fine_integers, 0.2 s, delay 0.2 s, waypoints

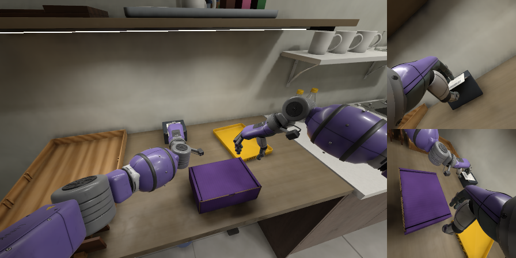R 517 -223 134, -3 -4 -100, 54 84 -5, 56, tips 15 12 124, 21 82 126, 4 83 125, -12 83 122. L 708 53 85, 69 14 -71, -70 -13 -71, 36, tips 15 -21 124, 21 -72 126, 4 -72 125, -12 -73 122. Base. Camera 105 -3 532, 82 -3 -57, -4 -100 0
51651,-22277,13353,-8816,-29998,737,5590,1512,1152,12438,2117,8221,12554,417,8263,12548,-1224,8274,12151,70790,5262,8502,-18932,15679,-6426,3603,1524,-2141,12421,2074,-7245,12567,411,-7243,12525,-1227,-7315,12163,0,0,0

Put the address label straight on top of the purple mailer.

51702,-22254,13368,-8832,-30069,722,5531,1437,1135,12437,2120,8201,12554,414,8256,12553,-1226,8256,12149,73211,5770,8502,-18933,15687,-6432,3580,1509,-2147,12424,2077,-7192,12583,409,-7196,12544,-1230,-7305,12163,1,-17,1
